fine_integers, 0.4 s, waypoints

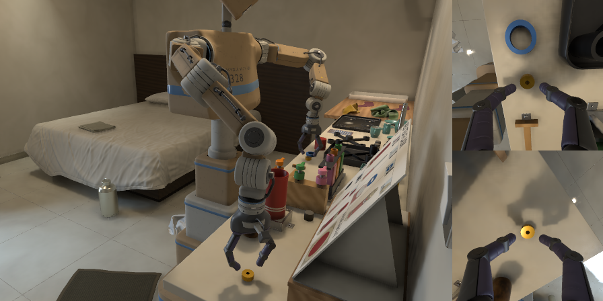R 407 -551 48, 0 0 -100, -71 -70 0, 39, tips 0 -28 146, 0 28 146. L 301 323 42, 0 0 -100, 100 -1 0, 40, tips 0 29 146, 0 -28 147. Base. Camera 659 -1102 544, -47 82 -33, 86 50 1
40688,-55099,4807,28972,-12081,-43,3934,0,-2834,14550,0,2760,14636,30140,32326,4174,-22267,-22093,-14,3965,0,2865,14631,0,-2759,14673,0,0,0

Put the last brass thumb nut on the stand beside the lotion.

40744,-55173,4782,29043,-11892,-6,3951,0,-2842,14548,0,2774,14634,30111,32505,1765,-22336,-22173,-32,3925,0,2856,14646,0,-2790,14679,-16,-10,-6
